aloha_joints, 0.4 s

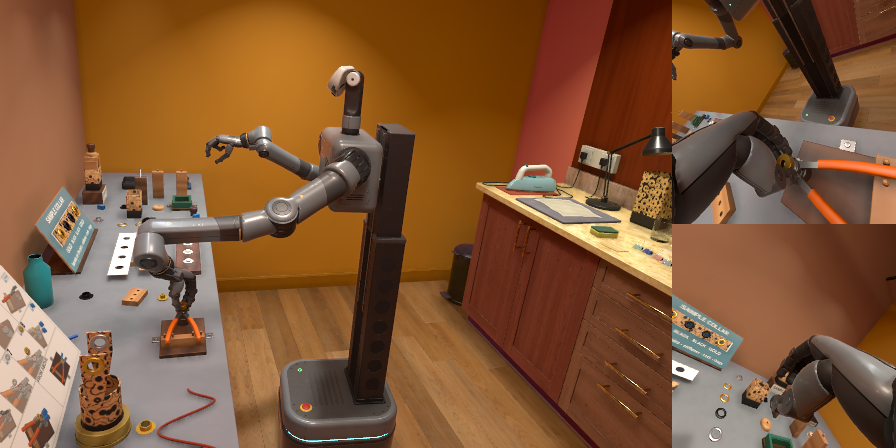R joints -13 44 13 137 16 -56 36, 528 -397 309, 57 -9 -82, 80 -15 58, 26, tips 16 25 124, 25 68 124, 6 68 124, -13 40 66. L joints 51 45 -30 42 88 -108 -122, 569 398 75, 0 0 -100, 54 84 0, 19, tips 17 -29 123, 25 -63 125, 6 -64 125, -14 -42 56. Torso joints 687. Base. Camera 421 1690 809, -19 -92 -34, -98 17 9
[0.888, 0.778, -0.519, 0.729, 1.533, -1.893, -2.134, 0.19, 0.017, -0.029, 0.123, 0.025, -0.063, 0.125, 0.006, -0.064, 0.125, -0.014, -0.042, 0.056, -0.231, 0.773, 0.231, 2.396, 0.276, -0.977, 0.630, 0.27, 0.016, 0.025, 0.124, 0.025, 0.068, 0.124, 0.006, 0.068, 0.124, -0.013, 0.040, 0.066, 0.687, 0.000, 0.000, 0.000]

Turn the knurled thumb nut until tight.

[0.917, 0.761, -0.542, 0.686, 1.514, -1.911, -2.179, 0.04, 0.016, -0.038, 0.121, 0.025, -0.058, 0.123, 0.006, -0.058, 0.123, -0.013, -0.043, 0.056, -0.230, 0.773, 0.231, 2.395, 0.277, -0.977, 0.630, 0.27, 0.016, 0.026, 0.124, 0.026, 0.068, 0.124, 0.006, 0.068, 0.124, -0.013, 0.040, 0.066, 0.687, 0.000, 0.000, 0.000]
